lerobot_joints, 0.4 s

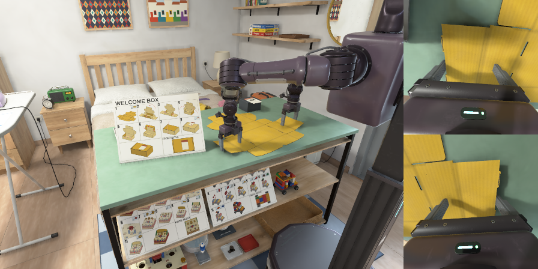R joints 85 40 -116 83 -59 3 132, 486 -238 22, 0 6 -100, 1 -100 -6, 110. L joints 84 41 -115 84 -59 2 134, 478 236 19, -1 -6 -100, 2 -100 6, 110. Torso joints 763. Base. Camera -313 929 613, 75 -49 -45, -55 -83 -2
{"right_j1.pos": 85.3, "right_j2.pos": 40.4, "right_j3.pos": -116.4, "right_j4.pos": 82.8, "right_j5.pos": -58.9, "right_j6.pos": 2.9, "right_j7.pos": 132.5, "right_grip.pos": 100, "left_j1.pos": 83.9, "left_j2.pos": 41.5, "left_j3.pos": -114.8, "left_j4.pos": 84.0, "left_j5.pos": -59.5, "left_j6.pos": 1.8, "left_j7.pos": 134.3, "left_grip.pos": 100, "t1.pos": 762.8, "forward.pos": 0.0, "left.pos": 0.0, "turn_left.pos": 0.0}

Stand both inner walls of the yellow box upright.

{"right_j1.pos": 89.6, "right_j2.pos": 42.3, "right_j3.pos": -113.6, "right_j4.pos": 87.9, "right_j5.pos": -63.9, "right_j6.pos": 4.0, "right_j7.pos": 135.1, "right_grip.pos": 100, "left_j1.pos": 89.1, "left_j2.pos": 43.0, "left_j3.pos": -113.5, "left_j4.pos": 89.2, "left_j5.pos": -63.6, "left_j6.pos": 3.4, "left_j7.pos": 137.0, "left_grip.pos": 100, "t1.pos": 761.0, "forward.pos": -0.1, "left.pos": -0.1, "turn_left.pos": 0.0}
